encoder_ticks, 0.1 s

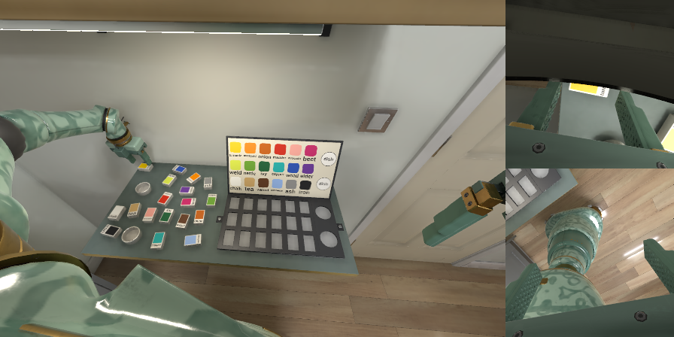R joints 107 50 -72 132 -111 131 -140, 294 -186 346, 0 0 -100, 0 -100 0, 110. L joints 83 73 -111 56 -91 63 158, 426 657 49, 16 5 -99, 25 -97 -1, 59. Torso joints 428. Base. Head 24 46. Camera 112 33 566, 63 28 -72, 41 -91 0
3271,2611,1227,3553,785,3540,453,110,2995,2875,790,2687,1007,2766,3841,59,428,0,0,2048,2321,2571

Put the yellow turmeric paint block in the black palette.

3271,2611,1227,3553,785,3540,453,110,2996,2877,789,2692,1004,2766,3846,59,428,0,0,2048,2320,2571
